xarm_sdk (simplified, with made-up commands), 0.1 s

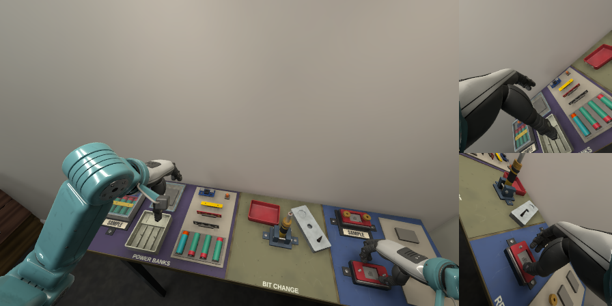R 362 -327 848, 0 0 -100, 89 45 0, 35, tips 15 22 124, 24 71 125, 7 72 125. L 386 214 1002, -1 0 -100, -100 0 1, 96, tips 15 12 123, 21 -106 124, 4 -106 125. Base. Camera 135 15 1411, 72 13 -69, 18 -98 0
right.set_servo_cartesian([362.3, -326.9, 848.4, 179.9, 0.1, 116.5])
right.set_gripper_position(306)
right.move_thumb(15.3, 21.9, 124.3)
right.move_index(23.6, 70.9, 125.3)
right.move_middle(6.5, 72.0, 124.8)
left.set_servo_cartesian([386.3, 214.3, 1001.8, 179.5, -0.1, -90.0])
left.set_gripper_position(850)
left.move_thumb(15.2, 12.0, 123.1)
left.move_index(21.2, -105.7, 124.2)
left.move_middle(4.1, -106.2, 125.3)
base.move(0.0, 0.0, 0.0)

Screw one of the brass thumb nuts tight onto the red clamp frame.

right.set_servo_cartesian([362.3, -326.9, 848.3, 179.9, 0.1, 140.0])
right.set_gripper_position(77)
right.move_thumb(17.2, 43.9, 118.3)
right.move_index(22.6, 60.9, 122.3)
right.move_middle(5.5, 62.0, 121.8)
left.set_servo_cartesian([386.5, 214.0, 1002.1, 179.5, -0.1, -90.0])
base.move(-0.1, -0.1, 0.0)
